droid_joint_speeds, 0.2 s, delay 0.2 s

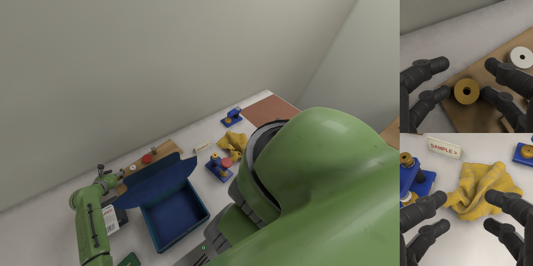R joints 89 -21 84 41 103 -143 55, 260 -557 1058, 67 21 -71, 29 -96 0, 40, tips 18 -28 146, 18 28 147, -18 28 147, -18 -28 147. L joints -7 -7 41 54 38 -58 71, 638 56 895, 60 -37 -71, -53 -85 0, 37, tips 18 27 146, 18 -26 146, -18 -26 146, -18 26 146. Torso joints 817. Base. Head -40 50. Camera 91 -51 1659, 49 -41 -77, -64 -77 0

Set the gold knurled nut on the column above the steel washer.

[0.00, 0.00, 0.00, 0.00, 0.00, 0.00, 0.00, 0.68, 0.000, 0.000, 0.000, 0.000, 0.000, 0.000, 0.000, 0.000, 0.000, 0.000, 0.000, 0.000, 0.00, 0.01, 0.00, 0.00, 0.00, 0.00, 0.00, 0.90, 0.000, -0.039, -0.013, 0.000, 0.050, -0.014, 0.000, 0.050, -0.015, 0.000, -0.049, -0.014, 0.000, 0.000, 0.000, 0.00, 0.00, 0.00]
